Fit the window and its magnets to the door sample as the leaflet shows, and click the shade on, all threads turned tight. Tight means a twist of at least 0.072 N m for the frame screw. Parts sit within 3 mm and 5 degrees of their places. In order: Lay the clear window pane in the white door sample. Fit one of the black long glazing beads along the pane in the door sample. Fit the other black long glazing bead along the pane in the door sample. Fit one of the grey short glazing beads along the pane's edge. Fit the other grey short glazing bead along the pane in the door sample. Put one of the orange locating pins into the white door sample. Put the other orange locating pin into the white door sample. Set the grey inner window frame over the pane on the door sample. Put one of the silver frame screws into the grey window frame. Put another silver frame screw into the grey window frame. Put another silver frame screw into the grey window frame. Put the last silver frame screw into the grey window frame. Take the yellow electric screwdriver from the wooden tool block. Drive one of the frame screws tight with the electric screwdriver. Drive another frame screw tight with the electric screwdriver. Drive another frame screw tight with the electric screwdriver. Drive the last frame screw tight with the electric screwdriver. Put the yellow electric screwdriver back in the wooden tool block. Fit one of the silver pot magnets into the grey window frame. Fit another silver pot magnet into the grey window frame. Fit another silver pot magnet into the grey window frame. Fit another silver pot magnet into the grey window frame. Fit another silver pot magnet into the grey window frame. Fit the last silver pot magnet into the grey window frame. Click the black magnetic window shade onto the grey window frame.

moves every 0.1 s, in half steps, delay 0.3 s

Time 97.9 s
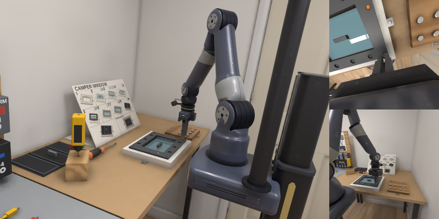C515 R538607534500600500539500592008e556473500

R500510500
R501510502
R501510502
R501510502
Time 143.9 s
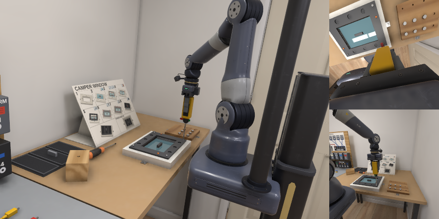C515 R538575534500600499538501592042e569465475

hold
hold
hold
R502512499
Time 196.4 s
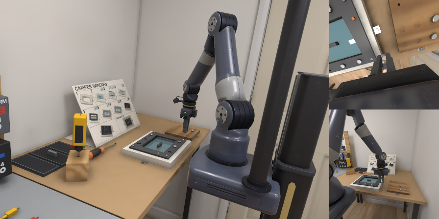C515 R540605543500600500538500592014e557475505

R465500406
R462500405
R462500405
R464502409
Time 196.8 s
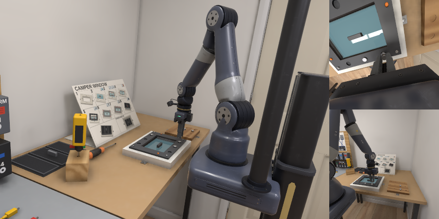C515 R532606523500600500538500592014e554471494

R467508416
R471514427
R481518452
R489518478
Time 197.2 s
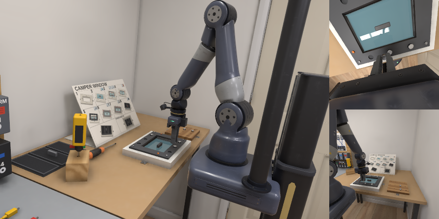C515 R524606503501600500538500592014e550469484

R496510493
hold
hold
hold
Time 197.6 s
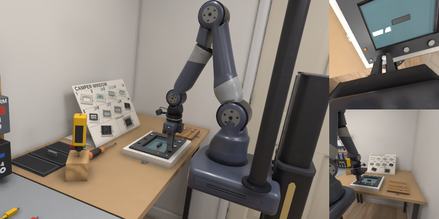C515 R520610494500600500538500592014e544470481

hold
R501500502
hold
R501500502
R501500502
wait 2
R500502500
R502504499
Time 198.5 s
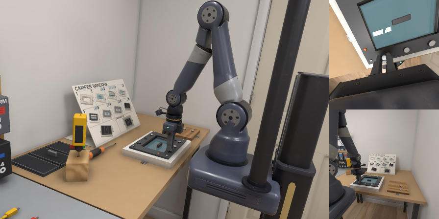C515 R520610494500600500538500592014e543471482

R502508499
R502508499
R502510499
R503510501
R501508502
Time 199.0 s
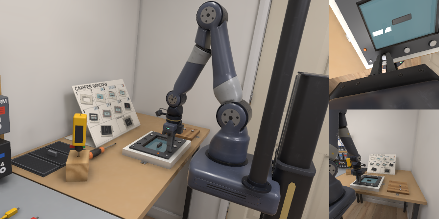C515 R520611494500600500538500592014e542472482

hold
R500502500
hold
hold
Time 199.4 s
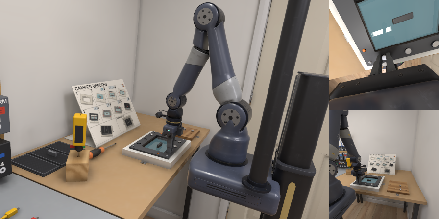C515 R521613494500600499538500592014e540472483

R500500500
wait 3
R501500502500500500512
hold
hold
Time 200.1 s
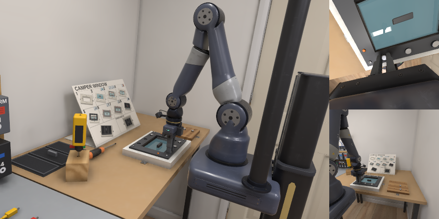C515 R520613494500600500538500592014e540472483

hold
R502496499
R502486499
R501480502
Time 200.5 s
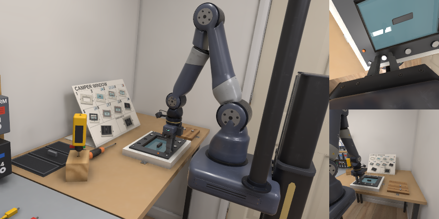C515 R520613494500600500538500592026e540472483

R502482508
R506486522
R511490546
R517494570
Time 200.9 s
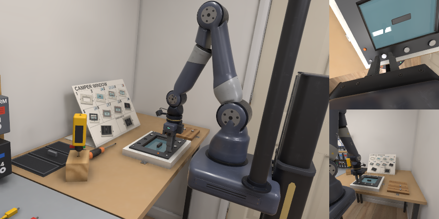C515 R521609494500600500538500592026e544470482

R522498585
R525500597
R527500600502500499500
R525500601
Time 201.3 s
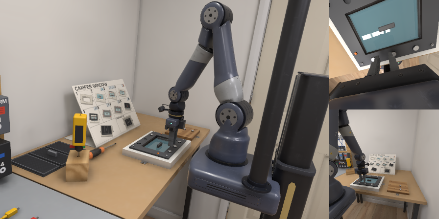C515 R524608508500600499538501592026e548471488

R526500599
R527500600
R525500601
R525500601
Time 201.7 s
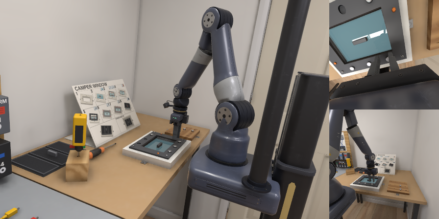C515 R529608527500600499539501592026e550473496

R524500599
R524498599
R526498599
R525500597
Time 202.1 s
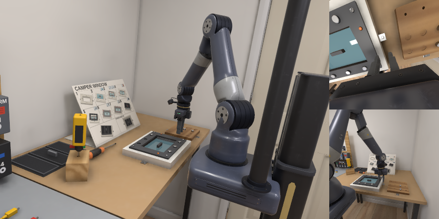C515 R535608552500600499538501592026e554478510

R524502599
R524504593
R522508585
R517512567
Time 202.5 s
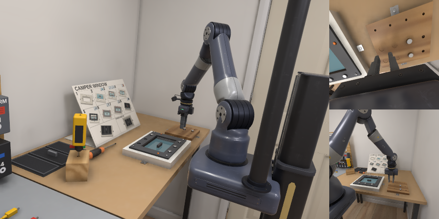C515 R540608571500600499538501592026e556483518

R511516541
R504514518
R500508504
R500502500500500500500
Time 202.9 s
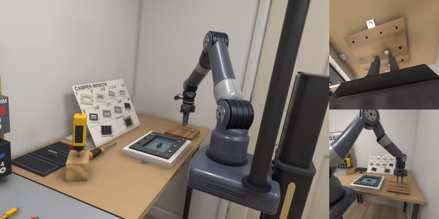C515 R544610588500600499538501592026e558491529

hold
hold
hold
hold
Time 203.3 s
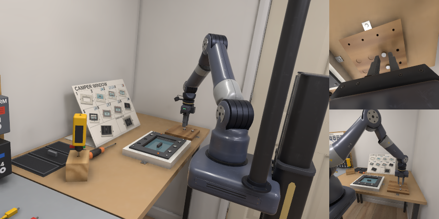C515 R545612589500600499538501592026e558494531

R501496497
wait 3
R499510498
R499520498
R501522497
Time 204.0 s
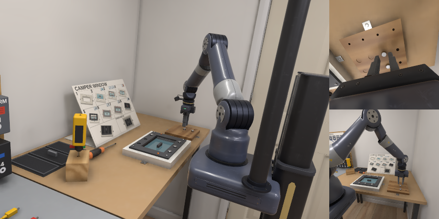C515 R545612589500600499538501592026e558493531

R501520497
R501512497
hold
hold
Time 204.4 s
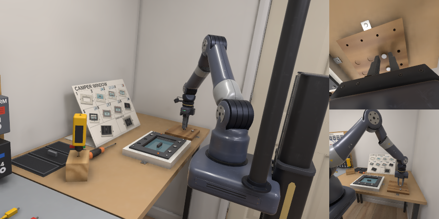C515 R545615589500600499538501592026e558495532

R500498500499500498474
hold
R499500498500500500500
hold
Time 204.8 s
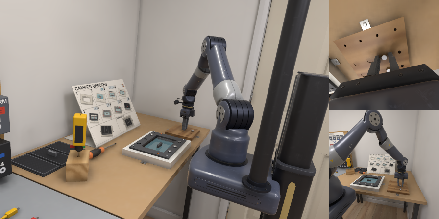C515 R545617589500600499538501592026e558496533

hold
hold
R502486499
R499472498
R496458493
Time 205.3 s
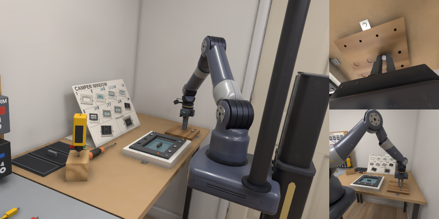C515 R545617589500600499538501592014e557496533

R489454483
R470462461
R449478438
R438488424
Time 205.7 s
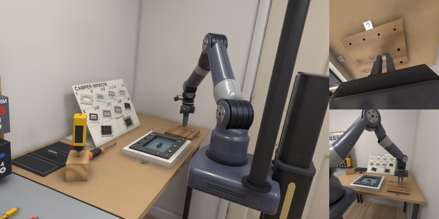C515 R544610588500600499538501592014e558493530

R434494416500500500500
R431498414
R431500414
R432500416
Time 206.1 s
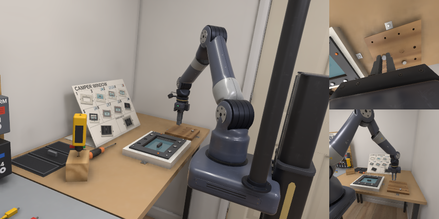C515 R533606574501600499538501592014e553486522

R433500415
R433498415
R432498416
R432500416
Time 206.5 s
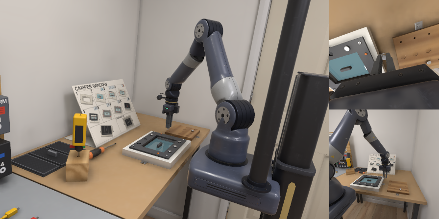C515 R517606556501600499538500592014e546482512

R433500415
R436504420
R444510432500500500500
R464516453
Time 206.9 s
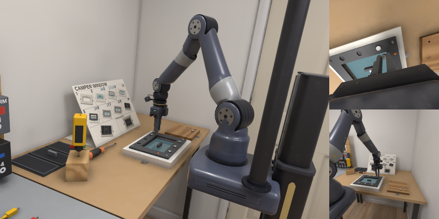C515 R502606537501600499538500592014e538480502

R481518476
R494512492
hold
hold
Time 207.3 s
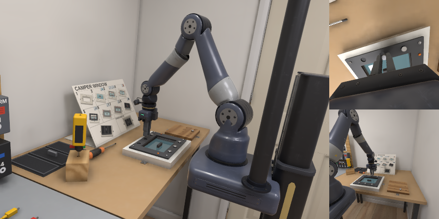C515 R491609524502600500538500592014e530481496

hold
hold
hold
R503498501
hold
R503500501
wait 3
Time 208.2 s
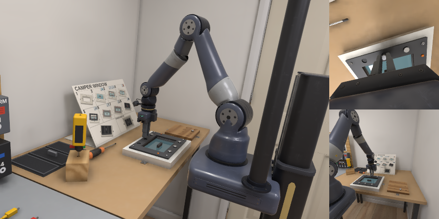C515 R491610524502600500538500592014e530481496

R502502499
R502506499498500501500
R502508499
R502508499
R502508499
R502508499
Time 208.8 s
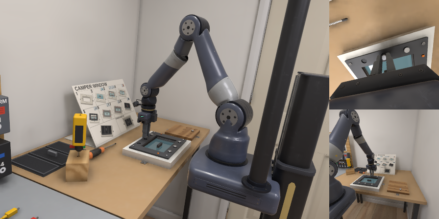C515 R491611524501600499538501592014e529482497

R502506499
hold
hold
R502500499
